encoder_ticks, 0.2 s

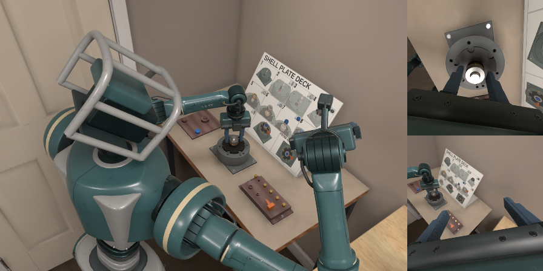R joints 32 82 35 123 -80 92 -5, 350 -359 505, 83 25 -49, 47 -80 38, 110. L joints 70 2 -62 54 -122 98 90, 568 22 99, 0 0 -100, 71 -71 0, 45. Torso joints 446. Base. Camera -273 -513 1037, 57 46 -68, 63 -78 -1
2407,2976,2442,3452,1141,3098,1997,110,2845,2068,1338,2660,659,3166,3070,45,446,0,0,2048

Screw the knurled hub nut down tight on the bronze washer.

2408,2979,2441,3451,1143,3097,1997,110,2830,2060,1375,2663,623,3182,3373,45,446,0,0,2048
